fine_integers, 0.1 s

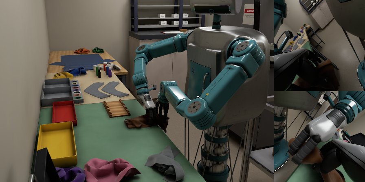R 341 -93 18, 0 2 -100, -4 100 3, 26, tips 16 27 124, 21 68 125, 4 69 125. L 273 -95 25, 0 0 -100, -1 100 0, 55, tips 15 -12 124, 21 -82 125, 4 -82 125. Base. Camera 764 1114 589, -27 -91 -31, -96 28 0
34053,-9350,1757,695,-31382,-393,2627,1575,2730,12446,2077,6844,12514,430,6872,12509,27320,-9532,2478,-94,31398,-26,5474,1521,-1194,12433,2146,-8150,12533,359,-8186,12535,0,0,0

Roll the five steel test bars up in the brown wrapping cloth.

34045,-9478,1434,662,-31367,-321,1148,1676,4426,11947,2023,5785,12259,441,6310,12336,27349,-9543,2458,-97,31388,-36,5488,1551,-1197,12430,2142,-8173,12534,363,-8206,12538,1,0,0
